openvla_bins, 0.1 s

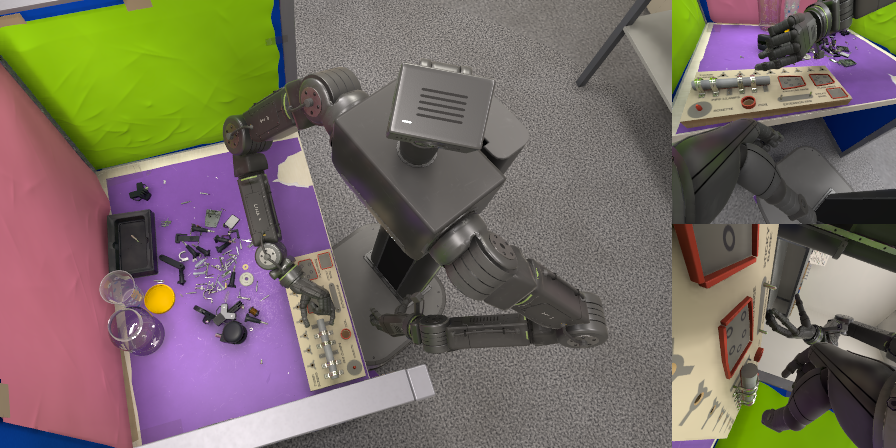R -41 239 1310, 11 99 3, 99 -10 -8, 30, tips 13 10 105, 13 69 106, 5 37 62, -8 34 55, -18 33 50. L 139 206 1368, 5 -37 93, 89 -40 -21, 81, tips 13 10 103, 18 -89 104, 3 -90 105, -11 -90 102, -24 -88 86. Base. Camera 1385, 4 -36 -93

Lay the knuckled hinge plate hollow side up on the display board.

124 123 128 130 150 144 96 128 128 128 128 128 128 128 128 128 128 128 128 128 128 128 128 128 128 128 128 128 255 128 128 128 128 128 128 128 128 128 128 128 128 128 128 128 128 128 128
